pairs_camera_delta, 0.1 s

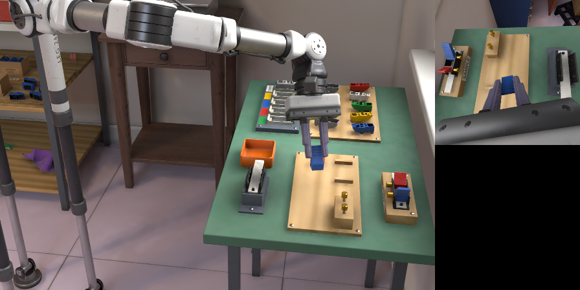R 211 15 1331, 7 99 -11, -99 6 -9, 24. Base. Camera 760, -2 -87 -50

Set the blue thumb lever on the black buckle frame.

position x=-7 y=+0 z=-6 rotation rx=+0.3 ry=-8.4 rz=-4.5 grip=-24 | base forward=+0 left=+0 turn_left=+0.0
